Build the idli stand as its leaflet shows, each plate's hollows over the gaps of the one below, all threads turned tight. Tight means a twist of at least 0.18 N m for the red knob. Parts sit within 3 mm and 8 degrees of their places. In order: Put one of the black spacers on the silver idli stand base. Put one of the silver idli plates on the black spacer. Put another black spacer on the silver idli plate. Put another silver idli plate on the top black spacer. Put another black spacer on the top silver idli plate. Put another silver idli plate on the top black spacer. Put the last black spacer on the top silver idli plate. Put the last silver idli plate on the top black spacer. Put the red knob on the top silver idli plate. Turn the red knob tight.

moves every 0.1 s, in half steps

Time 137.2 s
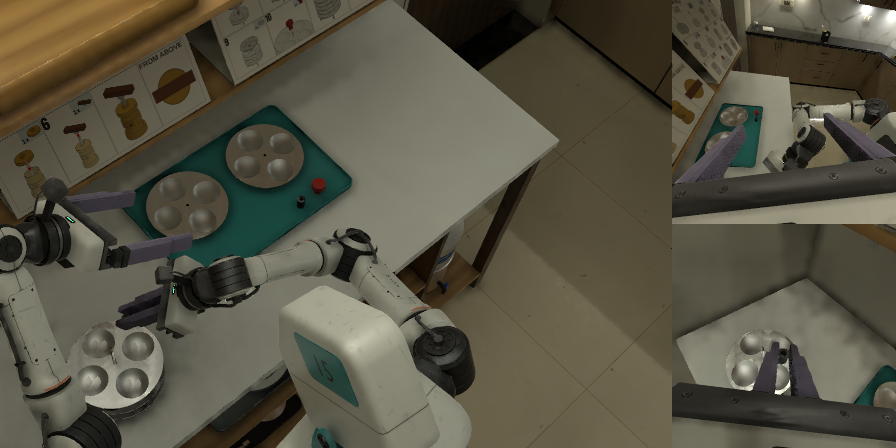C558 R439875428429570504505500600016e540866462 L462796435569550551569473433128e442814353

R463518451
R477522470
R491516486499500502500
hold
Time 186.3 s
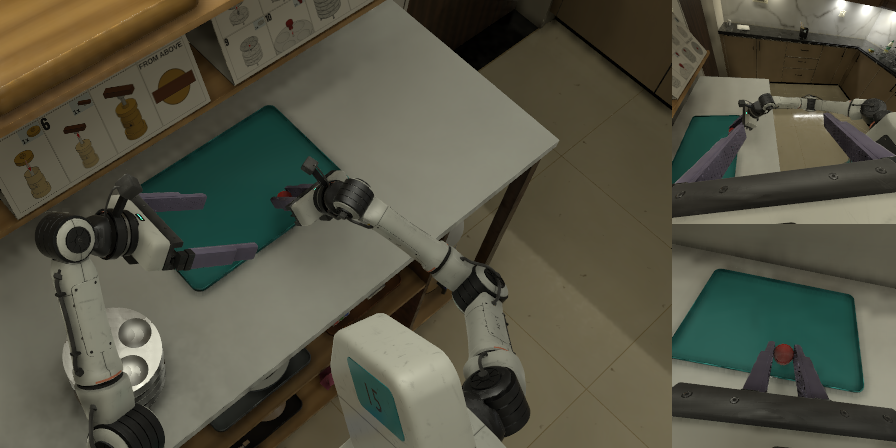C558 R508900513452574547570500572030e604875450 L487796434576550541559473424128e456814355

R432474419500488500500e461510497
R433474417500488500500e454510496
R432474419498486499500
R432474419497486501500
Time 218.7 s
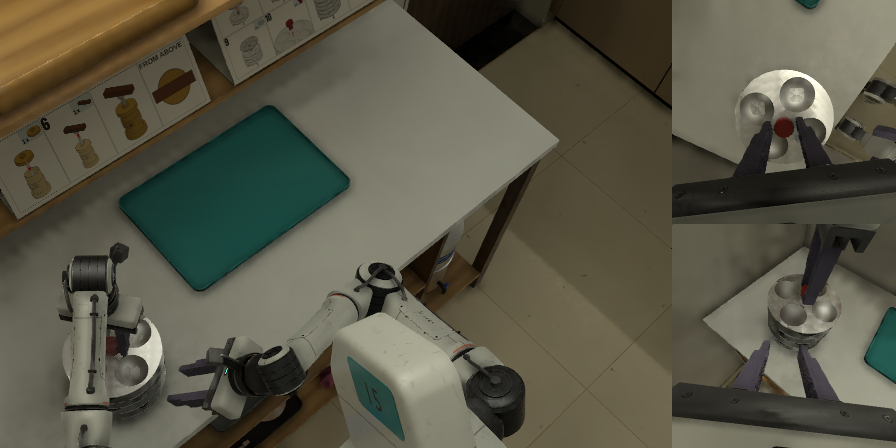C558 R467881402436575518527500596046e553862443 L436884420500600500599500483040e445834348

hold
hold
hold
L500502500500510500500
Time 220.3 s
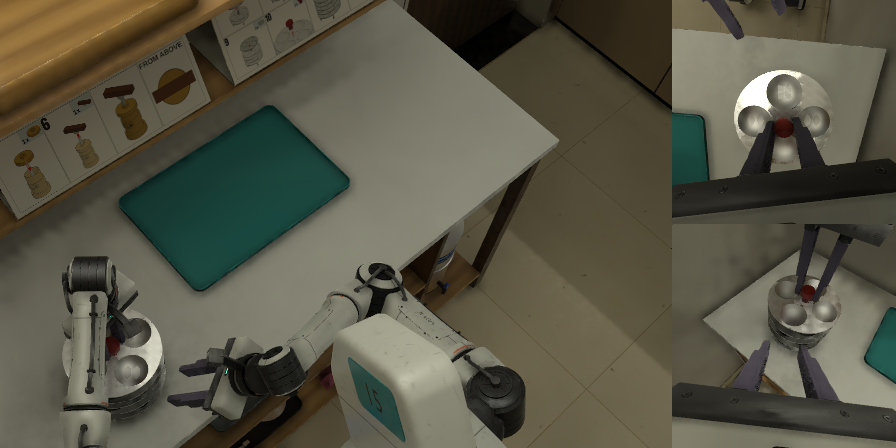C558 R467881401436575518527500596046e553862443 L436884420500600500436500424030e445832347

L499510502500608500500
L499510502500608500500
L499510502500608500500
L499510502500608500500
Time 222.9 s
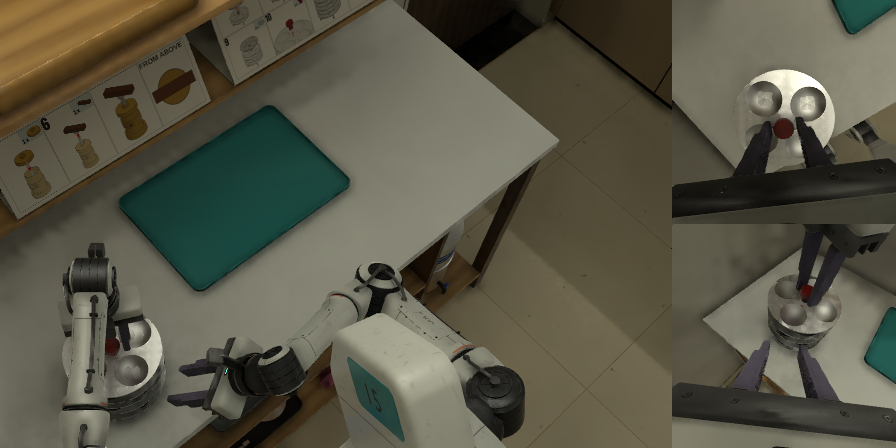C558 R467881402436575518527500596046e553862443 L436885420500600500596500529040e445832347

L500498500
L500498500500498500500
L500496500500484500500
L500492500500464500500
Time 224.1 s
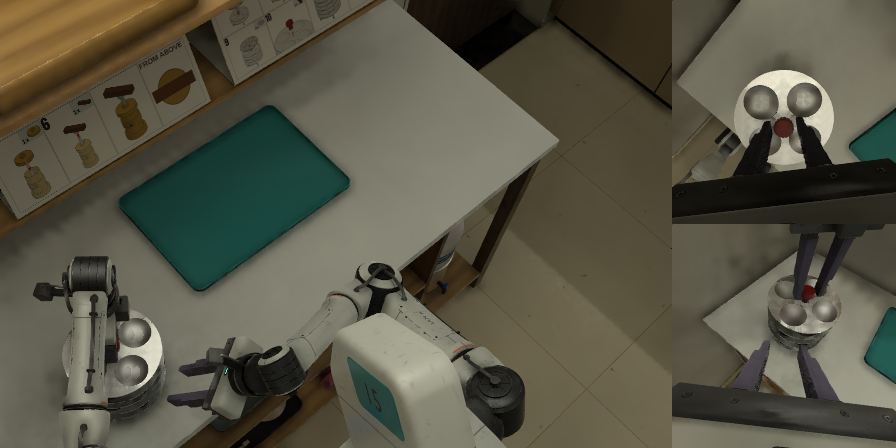C558 R467881402436575518527500596046e553862443 L436884420500600500478500598040e445832347

L500498500500394500500
L502500501500394500500
L500502500500392500500e500496500
L500500500500392500500
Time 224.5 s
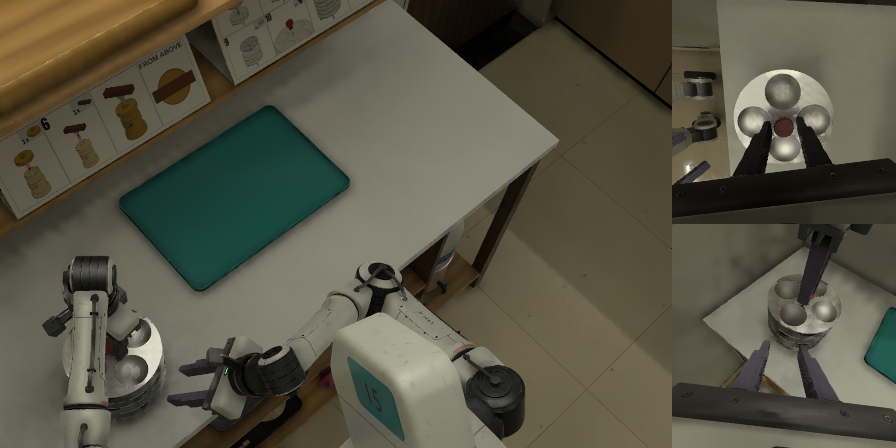C558 R467881402436575518527500596046e553862443 L436884420500600500414500551040e445832347

L500498500500394500500
L502500501501394498500
L500502500500392500500
L498500499500400500500
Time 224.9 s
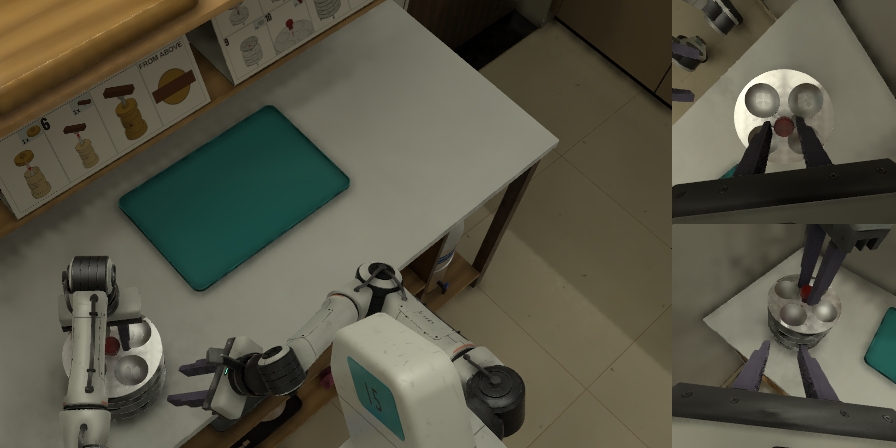C558 R467881402436575518527500596046e553862443 L436884420500600500404500473040e445832347

L500500500500440500500
L500500500500480500500e500494500
hold
hold
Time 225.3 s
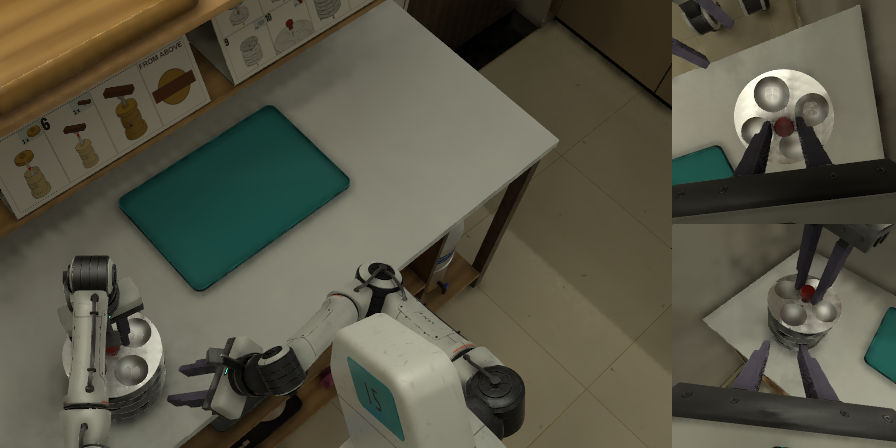C558 R467881402436575518527500596046e553862443 L436884420500600500415500448040e445832347

L500500500500500500460
hold
hold
hold
hold
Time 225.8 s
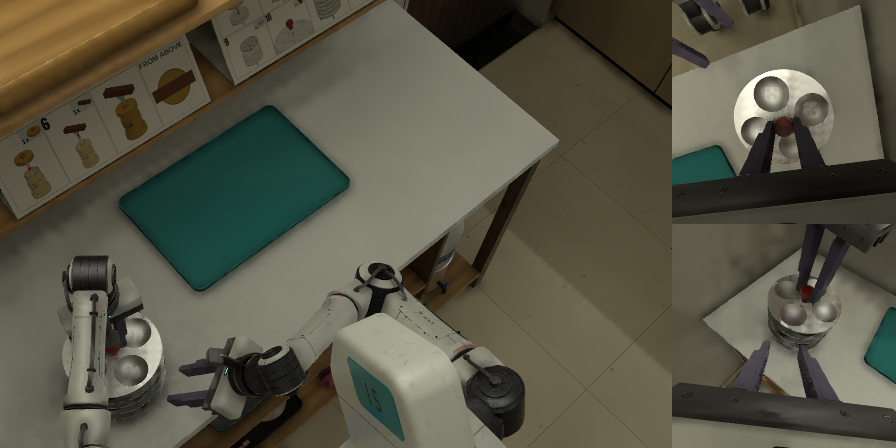C558 R467881402436575518527500596046e553862443 L436884420500600500415500448030e445832347

hold
L500502500500502500500
L500508500500516500500
L500516500500536500500
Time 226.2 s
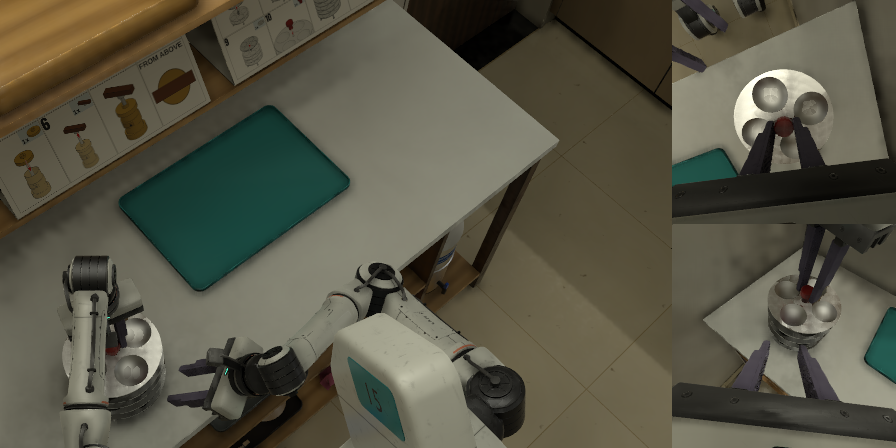C558 R467881401436575518527500596046e553862443 L436884420499600500411500455030e445832347

L500518500500568500500
L500518500500596500500
L500518500498608499500
L500518500498610499500e498500495
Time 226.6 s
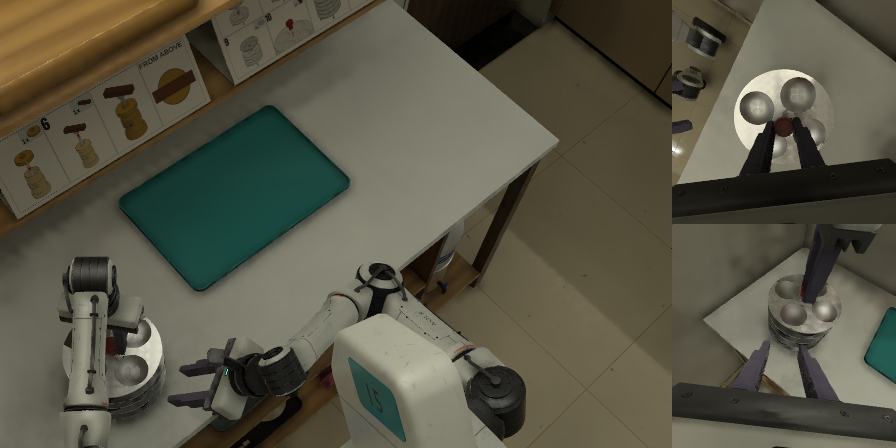C558 R467881401436575518527500596046e553862443 L436884420500600501403500524030e445833347

L500518500498610499500
L500518500498610499500
L498518499499610502500
L498518499499610502500
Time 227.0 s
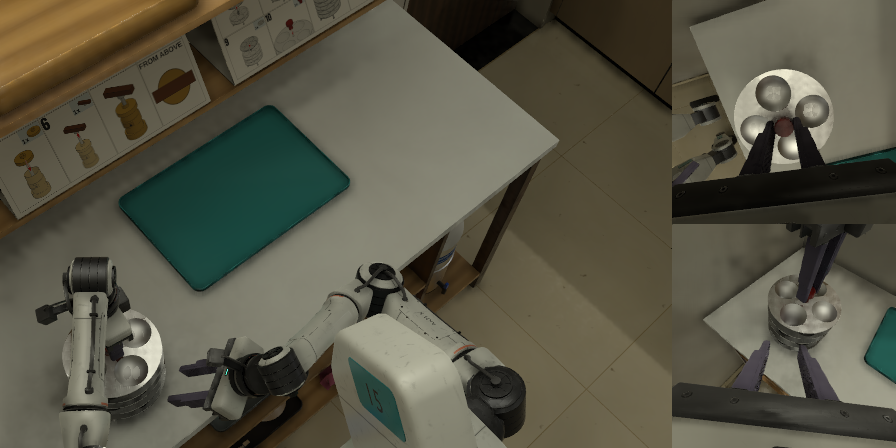C558 R467881401436575518527500596046e553862443 L436884420500600501452499588030e445832347

L498518499497610501500
L497518501500610500500e497502496
L497518501498610499500e499500497
L497518501498604499500e500504500
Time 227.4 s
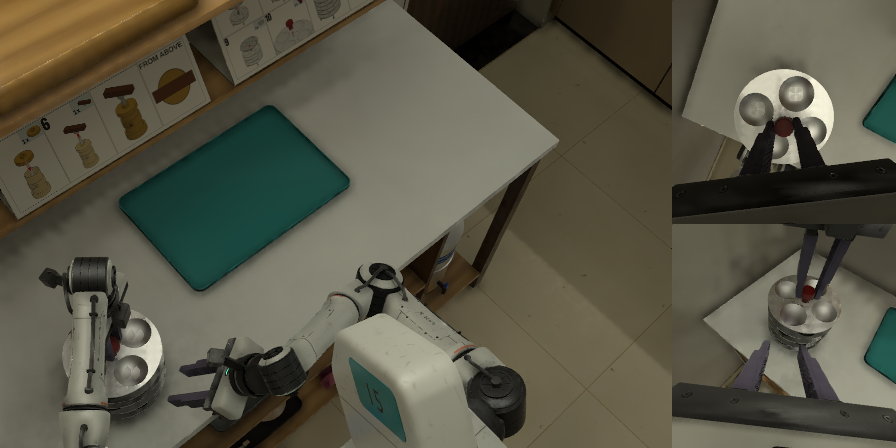C558 R467881401436575518527500596046e553862443 L436884420500600500530500595030e445831347

L499518502500566500500
L499518502500526500500
hold
hold
L500510500
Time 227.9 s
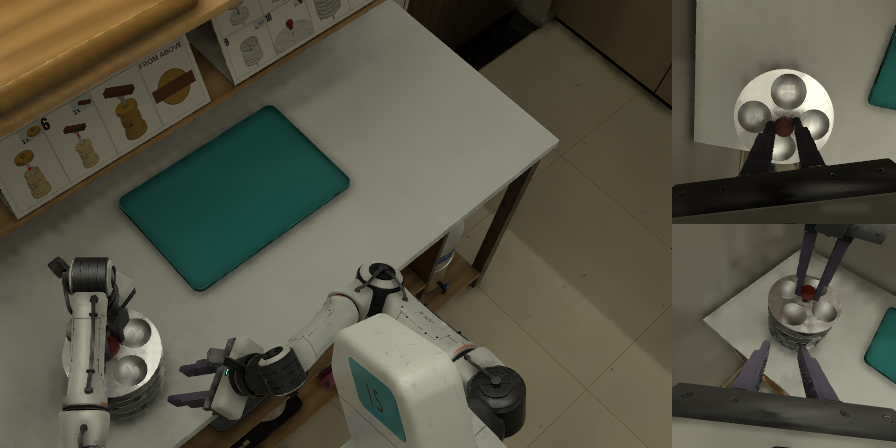C558 R467881401436575518527500596046e553862443 L436884420500600501547500588030e445831347

L500502500500504500525
hold
L500500500
hold
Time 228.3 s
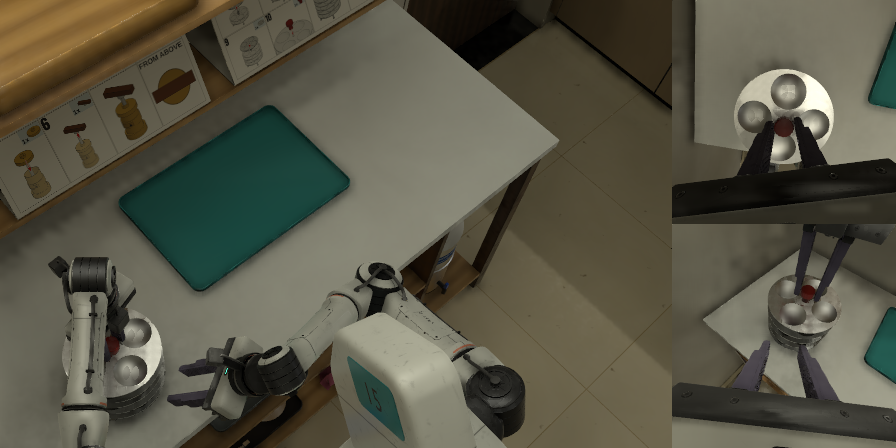C558 R467881402436575518527500596046e553862443 L436884420500600501548500588044e444831347

hold
hold
L500498500
L500484500
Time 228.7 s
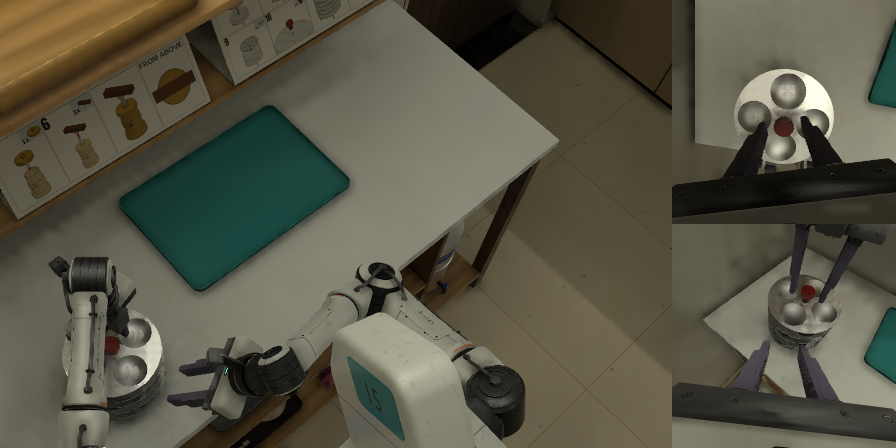C558 R467881402436575518527500596046e553862443 L436884420500600501548500588055e444831346

L504468502499500502500
L520452504497500510500
L539444507495500518500
L558448510495500527500e528458524
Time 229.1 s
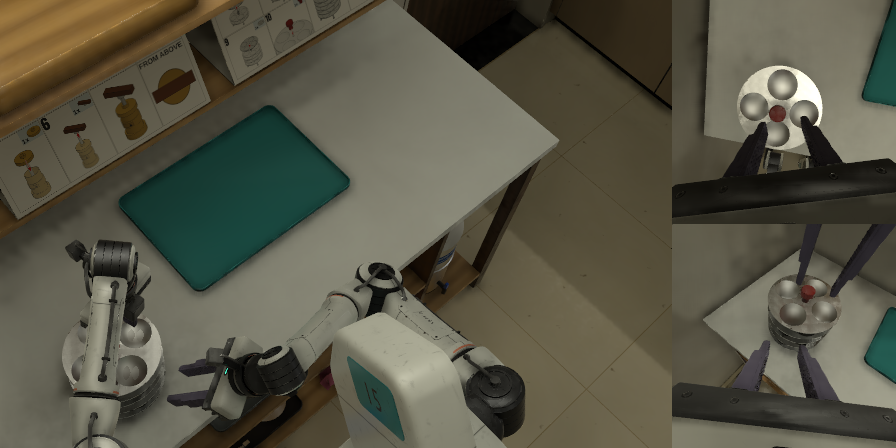C558 R467881402436575518527500596046e553862443 L442873421490600498548506588055e447826349

L569458514495500531500e538448527
L570464512492500532500e551438532
L566468512494500528500e558436531
L551476511495500522500e553450524
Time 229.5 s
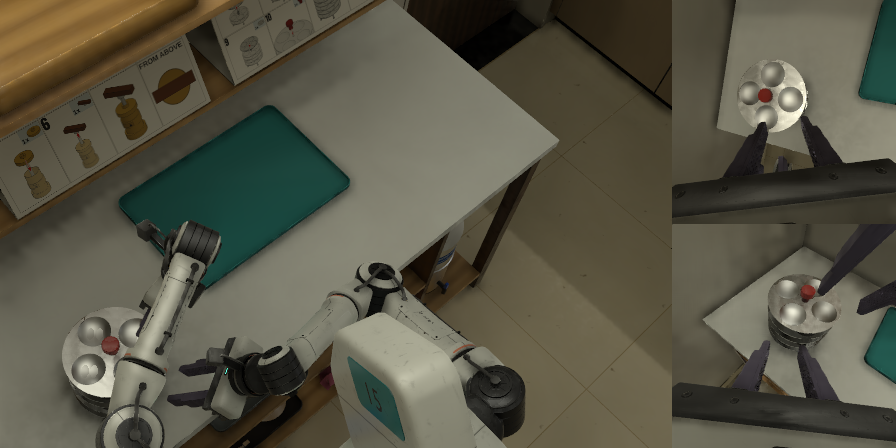C558 R467881402436575518527500596046e553862443 L457865424467594494545521587055e458813355

L533484506497500514500e541464517
L517492502499500506500
hold
hold
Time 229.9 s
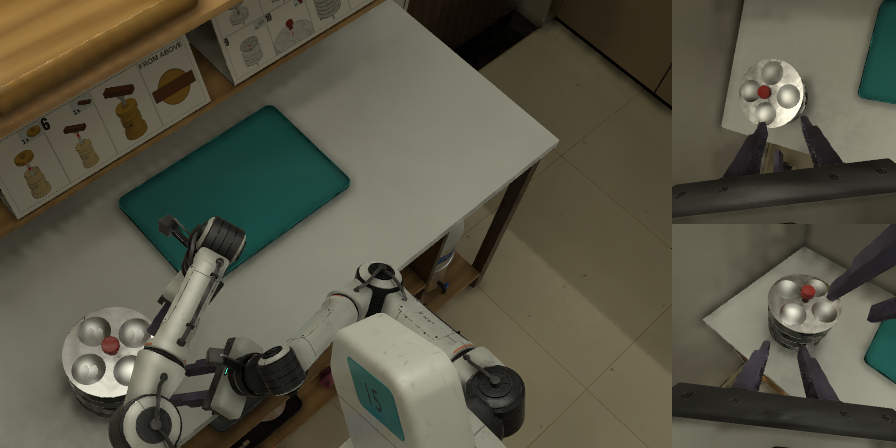C558 R467881402436575518527500596046e553862443 L460863425463593493544524587055e463808358

hold
hold
hold
hold
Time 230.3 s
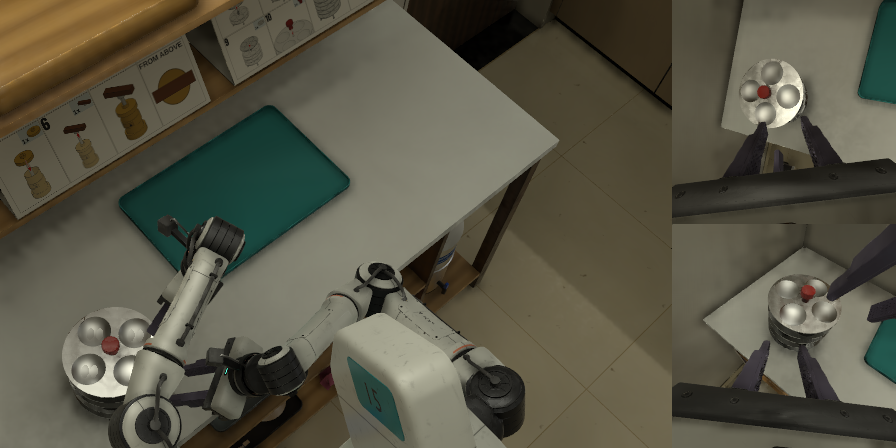C558 R467881402436575518527500596046e553862443 L460864425463593493544524587055e463808358

hold
hold
hold
hold
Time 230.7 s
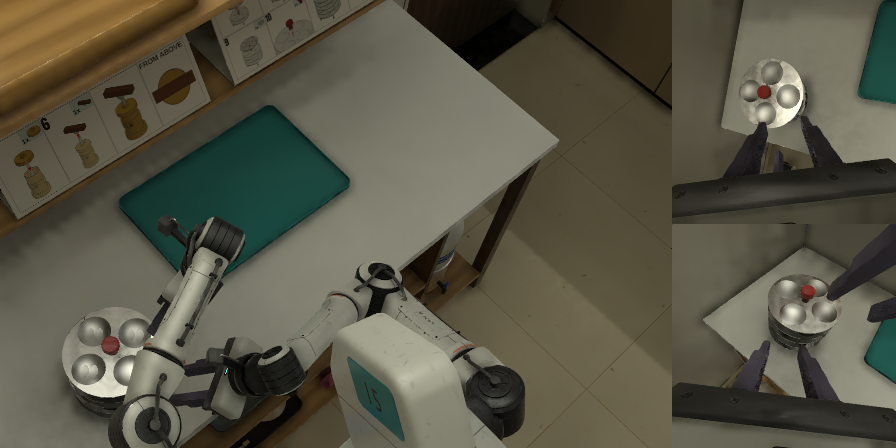C558 R467881402436575518527500596046e553862443 L460864425463593493544524587055e463808358

done
